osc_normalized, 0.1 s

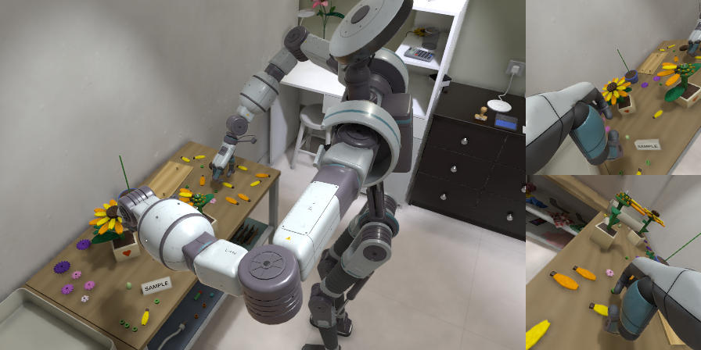R 584 -163 42, 0 3 -100, 36 93 3, 13, tips 24 34 133, 26 82 135, 9 54 93. L 602 439 303, 0 0 -100, -87 49 0, 14, tips 24 -34 133, 26 -82 135, 9 -54 93. Base. Camera -27 1146 1271, 24 -73 -64, -95 -31 0

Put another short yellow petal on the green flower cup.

[0.002, -0.003, -0.013, 0.000, 0.000, 0.006, 0.77, 0.000, 0.000, 0.000, 0.000, 0.000, 0.000, 0.000, 0.000, 0.000, 0.000, 0.000, 0.000, 0.000, 0.000, 0.000, 0.76, 0.000, 0.000, 0.000, 0.000, 0.000, 0.000, 0.000, 0.000, 0.000, 0.000, 0.000, 0.000]
